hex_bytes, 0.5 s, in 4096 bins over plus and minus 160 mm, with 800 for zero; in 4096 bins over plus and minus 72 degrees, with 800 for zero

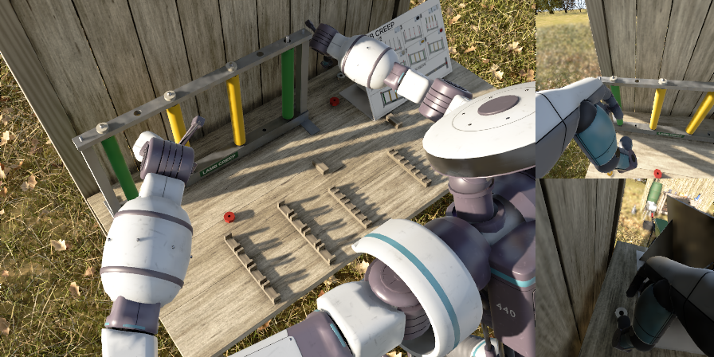R 214 1229 1465, -13 95 28, 90 0 44, 23, tips 24 28 133, 25 89 135, 9 54 93. L -248 892 738, 23 88 40, 86 0 -50, 22, tips 24 -28 134, 25 -87 135, 9 -54 93. Base. Camera 1326, -3 80 60, 100 4 0

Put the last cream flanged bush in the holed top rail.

6798BDA1B7C58658D4CD7800800800800800800800800800800800800800800800D0D800800800800800800800800800800800800
